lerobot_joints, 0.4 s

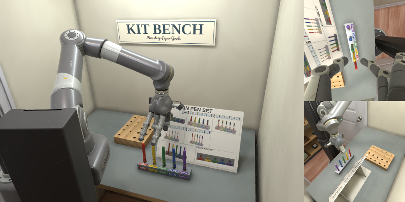R joints -17 59 -87 127 38 85 81, 317 -302 251, -6 3 -100, -87 48 7, 35, tips 0 -30 176, 30 120 161, 0 28 178, -30 125 157. Torso joints 884. Base. Camera -603 -365 875, 89 10 -45, 8 -100 -6
{"j1.pos": -17.2, "j2.pos": 59.5, "j3.pos": -87.0, "j4.pos": 126.6, "j5.pos": 37.8, "j6.pos": 84.6, "j7.pos": 81.2, "grip.pos": 23, "thumb_x.pos": 0.0, "thumb_y.pos": -30.3, "thumb_z.pos": 175.6, "index_x.pos": 30.3, "index_y.pos": 119.7, "index_z.pos": 161.4, "middle_x.pos": 0.0, "middle_y.pos": 28.1, "middle_z.pos": 178.0, "ring_x.pos": -30.3, "ring_y.pos": 124.5, "ring_z.pos": 157.2, "t1.pos": 884.4, "forward.pos": 0.0, "left.pos": 0.0, "turn_left.pos": 0.0}

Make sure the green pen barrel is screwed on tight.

{"done": true}
